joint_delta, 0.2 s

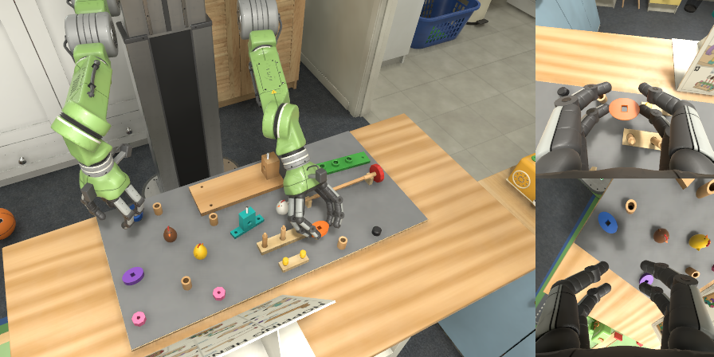R joints 13 -16 90 23 41 -121 -15, 503 -297 129, 0 0 -100, 73 68 0, 44, tips 18 -30 146, 18 30 146, -18 29 147, -18 -29 147. L joints -15 -2 72 12 -11 -48 136, 704 105 100, 70 9 -70, 12 -99 -1, 37, tips 18 27 147, 18 -26 146, -18 -30 147, -18 29 147. Torso joints 764. Base. Camera 1131 -249 869, -59 30 -75, 43 90 2

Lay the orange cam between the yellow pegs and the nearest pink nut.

R500500500500501500500499t500500500i500500500m500500500r500500500 L443562443491472484556500t500500500i500500500m500516496r500485496 B500500500
